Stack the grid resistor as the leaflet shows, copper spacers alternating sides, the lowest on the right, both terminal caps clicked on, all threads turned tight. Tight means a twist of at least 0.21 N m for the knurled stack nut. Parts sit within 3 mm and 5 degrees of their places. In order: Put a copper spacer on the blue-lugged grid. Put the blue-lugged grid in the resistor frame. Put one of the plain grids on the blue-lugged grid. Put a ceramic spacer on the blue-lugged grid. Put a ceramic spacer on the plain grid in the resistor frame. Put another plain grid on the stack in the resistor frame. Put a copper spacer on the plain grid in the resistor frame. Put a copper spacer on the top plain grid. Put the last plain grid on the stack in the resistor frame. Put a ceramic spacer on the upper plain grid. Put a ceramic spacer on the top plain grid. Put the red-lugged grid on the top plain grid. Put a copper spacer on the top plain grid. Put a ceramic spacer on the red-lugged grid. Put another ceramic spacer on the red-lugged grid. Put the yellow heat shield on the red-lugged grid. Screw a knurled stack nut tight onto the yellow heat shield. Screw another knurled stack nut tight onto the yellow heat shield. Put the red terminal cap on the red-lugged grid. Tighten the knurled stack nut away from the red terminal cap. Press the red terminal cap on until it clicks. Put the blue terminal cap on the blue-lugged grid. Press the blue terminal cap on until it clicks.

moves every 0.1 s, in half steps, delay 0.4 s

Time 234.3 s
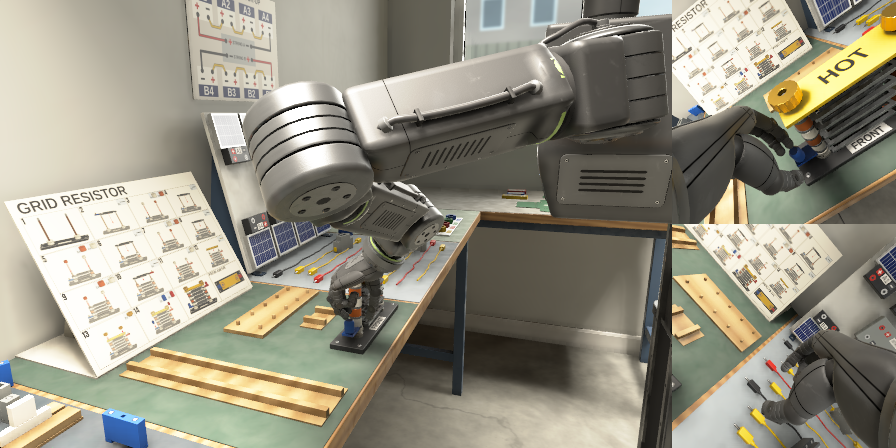C512 R516551504500600500403500523026t513513604i512565605m505537562r492534556l482533550e595483544 L506574431507599516592500461026t513480605i520441605m505442605r491466555l482468550e493505351

L501514496
L501514496
L502514498
L502516498
L502520498
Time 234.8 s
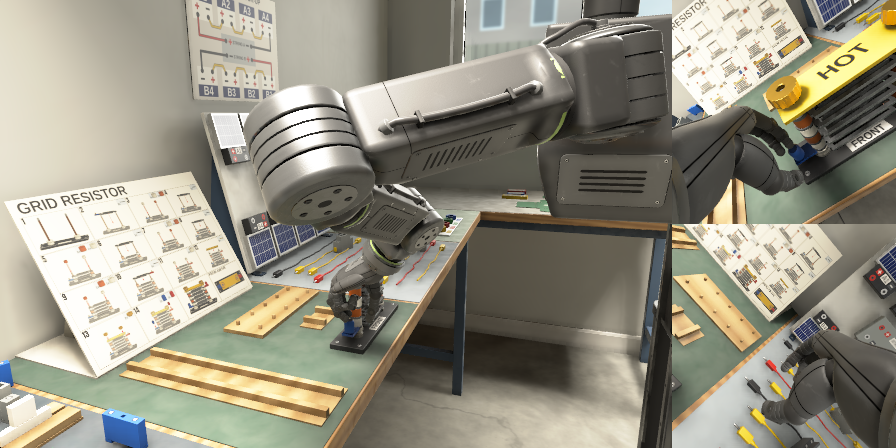C512 R516551504500600500403500523026t513513604i512565605m505537562r492534556l482533550e595483544 L506575431507599516592500461026t513480605i520441605m505442605r491466555l482468550e493505351

L503524497
L503528497
L503530497i500499502
L503534497i500498502
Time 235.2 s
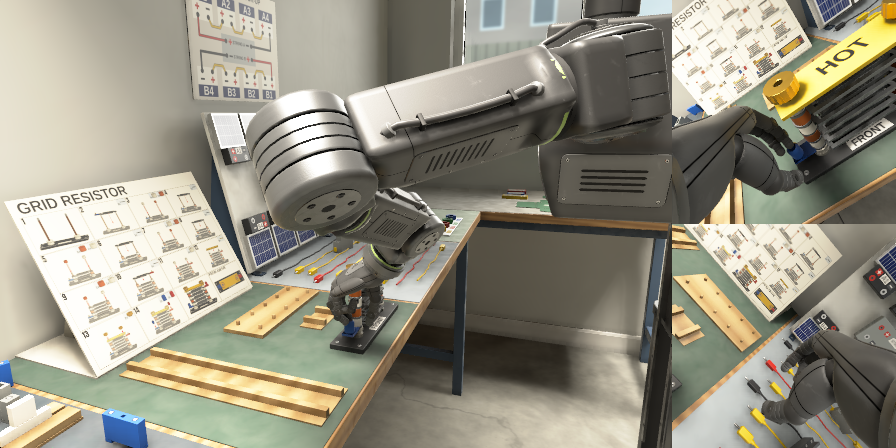C512 R516551504500600500403500523026t513513604i512565605m505537562r492534556l482533550e595483544 L506577431506598516592501462026t513480605i520442605m505442605r491466555l482468550e493507351

L500500498500500500500i500497503
L500500498
Li500496503
hold
